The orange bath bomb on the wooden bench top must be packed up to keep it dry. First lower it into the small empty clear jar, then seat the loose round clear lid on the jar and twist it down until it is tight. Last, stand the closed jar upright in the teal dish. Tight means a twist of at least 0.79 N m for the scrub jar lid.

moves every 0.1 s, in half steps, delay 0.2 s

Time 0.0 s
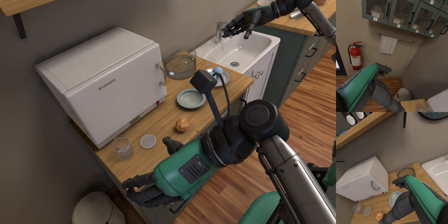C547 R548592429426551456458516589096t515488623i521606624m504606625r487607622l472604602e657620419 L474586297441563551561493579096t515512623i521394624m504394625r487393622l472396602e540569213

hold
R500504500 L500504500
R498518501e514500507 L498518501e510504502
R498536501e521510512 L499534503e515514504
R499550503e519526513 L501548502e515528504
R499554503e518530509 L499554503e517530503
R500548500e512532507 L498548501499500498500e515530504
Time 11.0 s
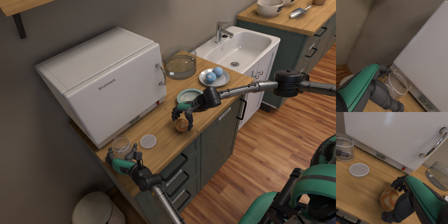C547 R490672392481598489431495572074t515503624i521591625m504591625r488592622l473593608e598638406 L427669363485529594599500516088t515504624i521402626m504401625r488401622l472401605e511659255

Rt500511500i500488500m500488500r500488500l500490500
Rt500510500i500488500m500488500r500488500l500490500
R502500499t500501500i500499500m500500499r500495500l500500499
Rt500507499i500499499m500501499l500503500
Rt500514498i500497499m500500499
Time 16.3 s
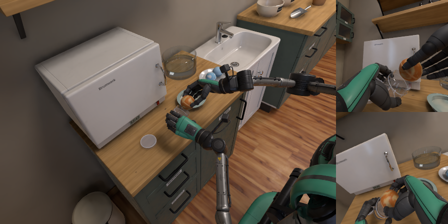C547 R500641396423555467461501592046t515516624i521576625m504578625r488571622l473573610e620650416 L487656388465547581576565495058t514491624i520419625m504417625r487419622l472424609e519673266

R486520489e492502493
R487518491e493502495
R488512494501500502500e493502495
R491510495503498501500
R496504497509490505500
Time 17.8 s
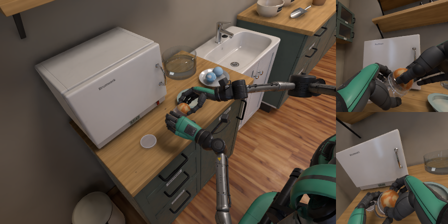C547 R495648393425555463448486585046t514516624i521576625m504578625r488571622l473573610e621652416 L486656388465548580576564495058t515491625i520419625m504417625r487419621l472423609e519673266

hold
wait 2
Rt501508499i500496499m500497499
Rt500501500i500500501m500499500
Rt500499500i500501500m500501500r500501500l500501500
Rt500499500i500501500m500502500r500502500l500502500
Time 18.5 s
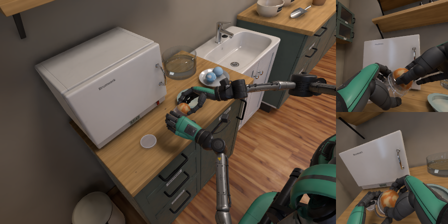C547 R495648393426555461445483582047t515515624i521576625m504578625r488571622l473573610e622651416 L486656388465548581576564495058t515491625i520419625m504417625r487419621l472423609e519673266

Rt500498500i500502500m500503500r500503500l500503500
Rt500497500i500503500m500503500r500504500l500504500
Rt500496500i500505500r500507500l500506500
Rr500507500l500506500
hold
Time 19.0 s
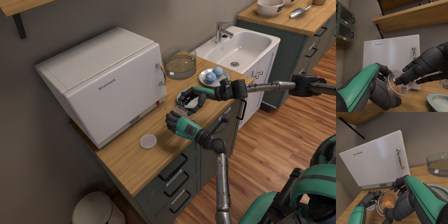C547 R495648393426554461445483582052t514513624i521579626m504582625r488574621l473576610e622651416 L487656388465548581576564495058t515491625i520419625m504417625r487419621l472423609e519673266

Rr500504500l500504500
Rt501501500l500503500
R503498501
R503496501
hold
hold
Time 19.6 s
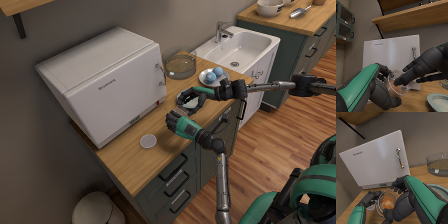C547 R495648393426554461445483582057t515511624i521583626m504582625r487583621l472584610e622651416 L487656388465547581576564495058t515491625i520419625m504417625r487419621l472423609e519673266

hold
R507496501499502503500t500495500i500505500m500506500r500506500l500506499 L499500498
R515492504497506504500t500489500i500511500m500511500r500511500l500510498 L499502498
R524486508497510504500t500485500i500514500m500515500r500514500l500512496 L499506498503500492500
R531484509495512504500m500510500r500510500 L499510498506502484500
R531492505494516505500l500505498e519512502 L500512500511504477500
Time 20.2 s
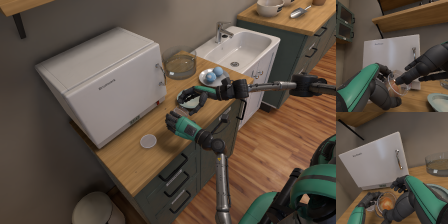C547 R496647393424553462447483583067t515506625i521588626m504588626r487589622l472591609e623652416 L486656388465547581576564495058t515491625i520419625m504417625r487419621l472423609e519673265

R527504500493520508500 L501514502515504471500
R523516493491522509500 L502516504515502466500
R520524491491522509500 L504516503514502464500
R518528487491524509500 L504516503514504464500e505504497
R518530487491524509500 L504514503515504466500e505502496
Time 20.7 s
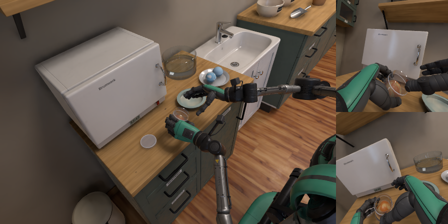C547 R504646395416546472462486591088t515495624i521598626m504598626r487599622l472599605e628658415 L487660389478545586589546499058t515491625i520419625m504417625r487419621l472423609e522675265

R518530487491524509500 L504516503515504466500e508504498
R516530488491524509500 L504518503513504467500e510508497
R516530488492524511500 L504518503513502472500e510508497
R517530485492524511500 L504518503510502475500
R517526485491522509500 L501516502506502484500
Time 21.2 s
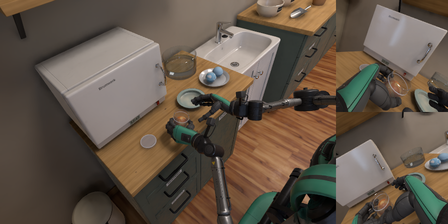C547 R508654392408537488484492598088t515495624i521598626m504598626r487599622l472599605e628668407 L488665390495537593599515499058t515491625i520419625m504417625r487419621l472423609e524677264

R516524488493520508500 L502516499503500492500
R511520490494516505500 L502514499
R506514495495512504500 L500508500
L500504500
hold
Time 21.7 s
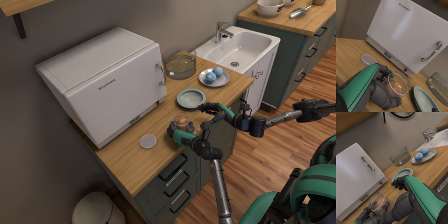C547 R512660390405530504504499600088t515495624i521598626m504598626r487599622l472599605e628676399 L489669391500532595600502499058t515491625i520419625m504417625r487419621l472423609e526678264

R500500500 L500504500
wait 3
Lt500476497i500512499m500508499r501504500
Lt499500500i500501500m500501500r500500501
Lt500501500i500499500m500499500r500499500l500499500
Lt500501500i500498500m500498500r500498500l500498500
Lt500501500i500498500m500498500r500497500l500497500
Lt499501500i500497500m500497500r500497500l500496500
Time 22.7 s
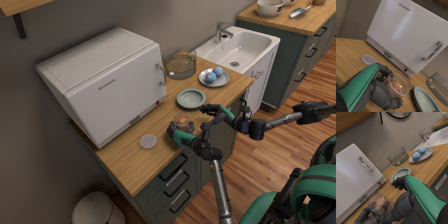C547 R513661389404529506506500600088t515495624i521598626m504598626r487599622l472599605e627676398 L489669390500532595600502499063t516494625i521417625m504416625r487418622l472422609e526678264

Lt499507499i500492500m500492500r500492500l501491500
R500500500 Lt499509499i500488500m500487500r500488500l501488498
Lt500509500i500489500m500488500r500488500l500489497
Lt500504500i500495500m500494500l500492497
Lm500501500l500496499
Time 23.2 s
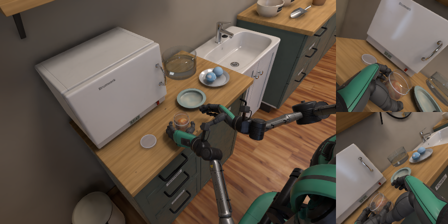C547 R513661390404529506506500600088t515495624i521598626m504598626r487599622l472599605e627676398 L489670391500532595600502499082t515502624i521406626m504404625r487407622l473410608e527678264

Lt500499500l500498499
L500496496l500498499
L500492487496502500500
L500486473489502501500l500499500
L500478458486504502500
L495476452481504502500
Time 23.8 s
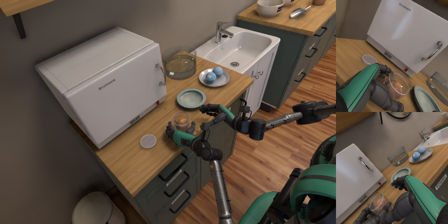C547 R513661390404529506506500600088t515495624i521598626m504598626r487599622l472599605e627676398 L489669389501534594600502499087t515504624i521403626m504403625r487402622l473402606e526678263

L487476455477504502500
L474480468472506502500
L456486483468506502500e452442496
L444492494468506502500e456448514
L437494499466506503500
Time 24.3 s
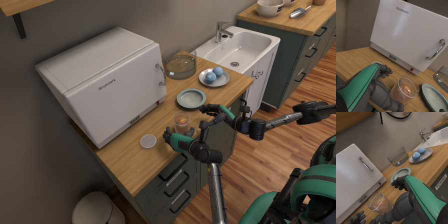C547 R513661389404529506506500600088t515495624i521598626m504598626r487599622l472599605e627676398 L486664378503551586600503495086t515504624i521403626m504403625r487402622l473402606e517666254

L436496502466506503500
L437496503466506503500
L436498506467506505500
L436498506467506505500
L438498505466506503500
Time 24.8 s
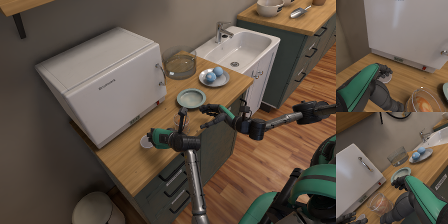C547 R513661389404529506506500600088t515495624i521598626m504598626r487599622l472599605e627676398 L470664377506575566599502488086t515504624i521403626m504403625r487402622l473402606e507655262

L440496504469506504500
L451496504475504503500
L465498501481502502500
L480500501488502503500
hold
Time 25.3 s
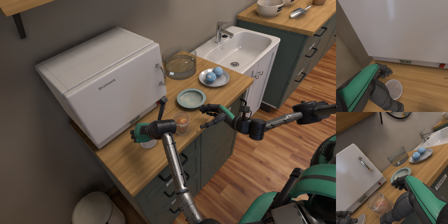C547 R513661390404529506506500600088t515495624i521598626m504598626r487599622l472599605e627676398 L454664377507591542598500482086t515504624i521403626m504403625r487402622l473402606e502649276

hold
hold
R489504501 L500504500496498500500
R477510502e482496500 L499512503487500502500
R457520503e471494494 L498522505479500503500
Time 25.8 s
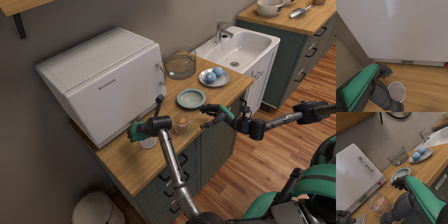C547 R513661389404529506506500600088t515495624i521598626m504598626r487599622l472599605e627676398 L451664377507593537598500481086t515504624i521403626m504403625r487402622l473402606e501648279

R444526503e462494485 L496530506474500506500
R439526503e460494481 L496534506470500508500
R444522503e460494481 L498536505469500506500
R454518502e466492485 L499532503474500506500
R464512504 L501526502478500506500
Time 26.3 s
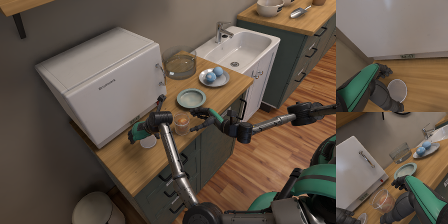C547 R501667390404529506506500600088t515495624i521598626m504598626r487599622l472599605e619675395 L450671378503598518598500481086t515504624i521403626m504403625r487402622l473402606e501647286

R474506501 L501518502487500504500
R485504501 L501514502492500502500
R494500501
hold
R500500500
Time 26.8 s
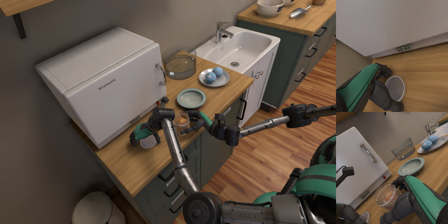C547 R492670391404529506506500600088t515495624i521598626m504598626r487599622l472599605e613673392 L450678378500600501598500482086t515504624i521403626m504403625r487402622l473402606e502646293

hold
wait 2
L504500500t500493500i500505500m500506500r500505500l500504502
L507500501t500487500i500511500m500511500r500510500l500509503
L505500502t500487500i500511500m500512500r500511500l500511503
Lt500487500i500511500m500512500r500511500l500510501
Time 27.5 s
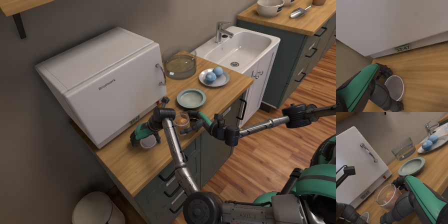C547 R491670391404529506506500600088t515495624i521598626m504598626r487599622l472599605e613673392 L451678378500600500598500482079t515500624i521406626m504405625r487405622l473405607e502646293

Lt500498500i500499500m500500501r500505500l500503500
Lt500491500i500502500m500501500
Lt500484500i499505500m500502500
Lt500481499i499509500m500504499
Rt500502500i500498500m500498500r500497500l500498501 L500498500m500505499
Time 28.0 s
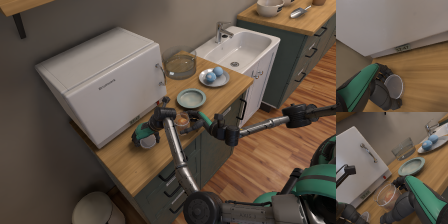C547 R491670391404529506506500600088t515495624i521598626m504598626r487599622l472599605e613673392 L451678378500600500598500482067t515493624i521412626m504411625r487416622l473415609e502647293

Rt500508500i500493500m500492500r500492500l500493503 L500490500500498500500t501482499i500511500m500507500r500501500l500501500
R500500500t500511500i500489500m500489500r500488500l500490504 L502478499r500502500
Rt500511500i500490500m500488500r500488500l500490503 L505460502500494500500
R500500500t500510500i500490500m500488500r500488500l500490501 L511444504500490500500
Rt500510500i500499500m500488500r500488500l500488500 L527434509500486500500e497472526
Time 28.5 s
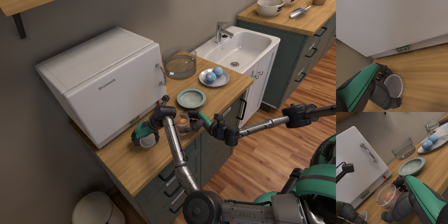C547 R491670391404529506506500600069t515504625i521588626m504589626r487588622l472591609e613673392 L451675378500600500599500483065t515492625i521412626m504411626r487416622l473416609e502646293

Rt500505500i500499500m500499500r500499500l500497500 L541430516500484500500e499470534
Rt501524497i499490499m500496498r500498500 L552430520498480501500e505470542
Rt502540491i499481497m500492497r500496499 L557434522497480499500
Rt503544489i499479497m500488497r500494499 L562448523499480498500
Rt502545487i500475496m501484497l500499500 L568468525500482500500
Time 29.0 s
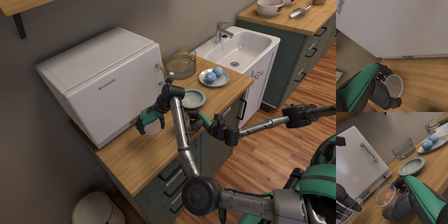C547 R491670391404529506506499600059t516510625i521584626m504584625r487582622l472582609e613673392 L461657382499600500600501498065t515492625i521412626m504411626r487417622l473416609e502639300

Rl500496500 L571486528500484500500e513484536
Rr501493499 L574498529499486498500e500456524
Rm500484497 L572504525497488499500e497438517
L564506523497488499500e501438517
L548504517499490498500e505454515
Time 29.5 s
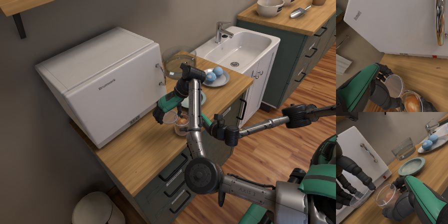C547 R491670391404529506506500600057t516511625i521584625m504583625r487582622l472579609e613673392 L478651388500600501599500512065t515492625i521412626m504411626r487417622l473416609e504633311

L531504509501494497500e504472513
L516500506e502482504
L505500502500500500500e501488502
Le500494500
hold
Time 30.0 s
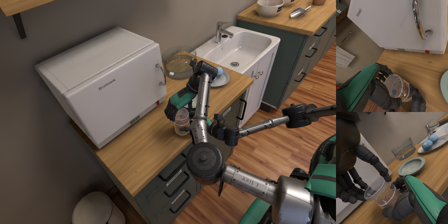C547 R491670391404529506506499600057t516511625i521584625m504583625r488582622l472579609e613673392 L489653392500600500598500520065t515492625i521412626m504411626r487417622l473416609e505622314

hold
L501502502
Rt500544487 L502506504497500499500e503492505
L504510505496500500500e503486507
L503510505496500500500e503488507
L502510504e502492504
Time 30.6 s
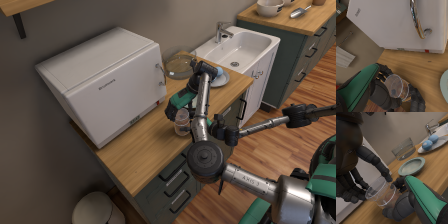C547 R491670391404529506506499600057t516511625i521584625m504583625r488582622l472579609e613673392 L490654393500600499598500520065t515492625i521412626m504411626r487417622l473416609e505621314

L500512500e499494498
L499512498e498494496
L500512500e499496498
L502508499e499498498
hold
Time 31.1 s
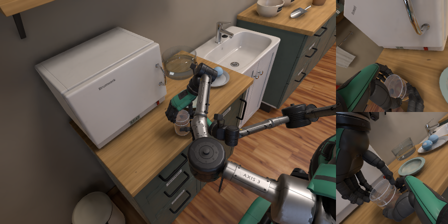C547 R491670391404529506506499600057t515511625i521584625m504583625r488583622l472579609e613673392 L490657393500600497598500519065t515492625i521412626m503411626r487417622l473416609e506618315

hold
L500502500501544497500t501480498i499511500m501507499r500502500
L503502501501590497500t501479498
L503502496501608497500e461502410
L503502496500612496500r500502499
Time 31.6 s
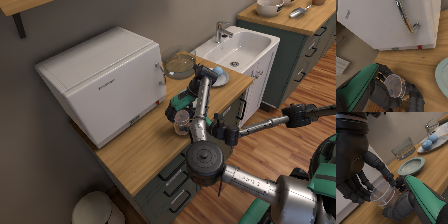C547 R491670391404529506506500600057t515511625i521584625m504584625r488583622l472578609e613673392 L490658393501600497600499498065t515492625i521413626m504412625r487417622l473416609e504618312

L504502498502612495500
L504502498502610495500e484514425
L503502496502608495500
L503500496502608495500
L501500497502606495500
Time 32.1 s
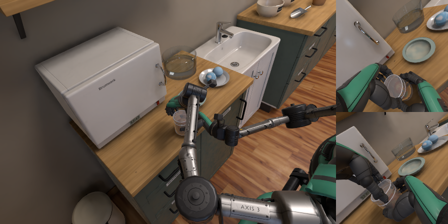C547 R491670391404529506507500600057t515511625i521584625m504584625r487583622l472578609e613673392 L491658393500600496551497414065t516492625i521413626m504412625r487418621l473416609e497620290

L499500498502604495500
L498500496500606496500
L499500498500610496500t499479498
L497498499501608497500e525492594
L497498499501602497500
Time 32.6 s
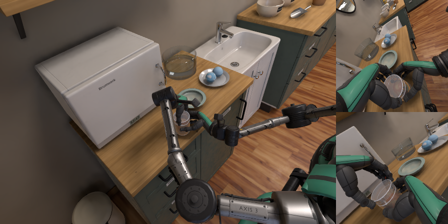C547 R491670391404529506507500600057t515511625i521584625m504584625r487583622l472578609e613673392 L490658391500600497456497410065t516492625i521413626m504412625r487418621l473416609e497626291

L500498500501574497500
L501498502499536498500
hold
L502496499t498478497r501501501
hold
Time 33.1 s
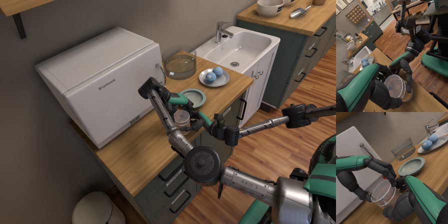C547 R491670391404529506507500600057t515512625i521584625m504584625r487583622l472578609e613673392 L490658391501600498411500454065t516493625i521413626m504412625r487418621l473416609e504623312

Lt498479498
Lt499490500i500505500m500503500r500501500
Lt501500500i500499500m500499500r500500499
Lt501501500r500499499l500499500
Lt500501500i500498500m500498500r500498500l500498500
Lt500501500i500498500m500498500r500497500l500497500
Lt500502500i500496500m500496500r500496500l500497500
